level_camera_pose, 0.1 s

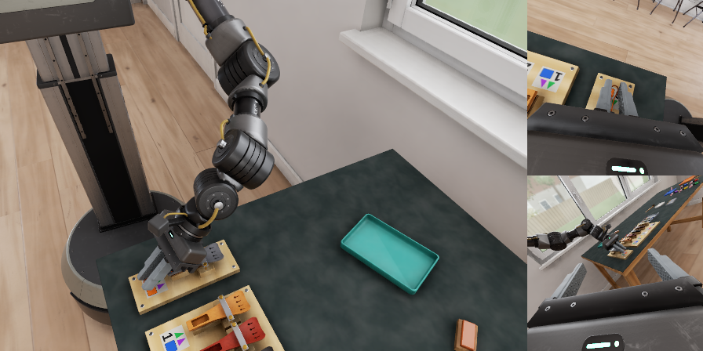R -568 478 442, 98 7 -21, -22 27 -94, 110. L -206 637 382, -61 68 -40, -55 0 84, 13. Camera 1480, 1 70 72, 100 -1 0
R358619360598507479478527406110 L449659345439568460445500584013

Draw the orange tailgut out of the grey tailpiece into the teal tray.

L445659343439568460445500584012
